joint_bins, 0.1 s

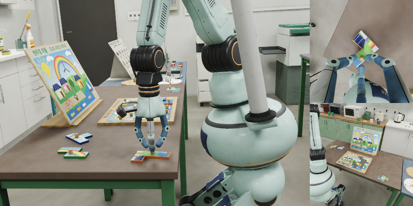R joints -49 15 134 -19 25 151, 201 261 39, 0 1 -100, 8 -100 -1, 23, tips 0 -20 146, 17 10 147, -17 10 147. Torso joints 195. Base. Camera 96 1158 402, 10 -96 -26, -99 -9 -6

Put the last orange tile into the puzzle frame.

128 130 129 126 126 130 42 128 128 128 128 128 128 128 128 128 128 128 128 128
